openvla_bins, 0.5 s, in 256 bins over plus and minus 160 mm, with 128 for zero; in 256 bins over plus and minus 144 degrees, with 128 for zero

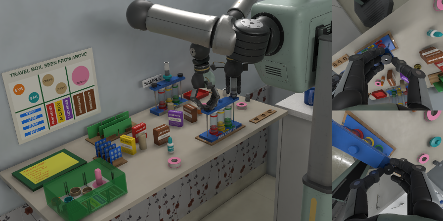R 284 -77 1756, 7 87 48, 11 -49 87, 21, tips 0 -17 144, 23 14 145, 0 21 147, -23 14 145. L 158 -22 1659, 14 89 43, -98 18 -6, 22, tips 0 18 144, 23 -15 145, 0 -22 147, -23 -14 145. Base. Camera 1759, -6 -90 -42

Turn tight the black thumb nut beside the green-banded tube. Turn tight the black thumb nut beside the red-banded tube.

126 127 130 131 179 151 12 128 129 128 128 127 127 128 127 127 128 127 127 130 127 130 132 178 151 14 128 127 128 128 130 128 128 130 127 128 129 127 128 128 128
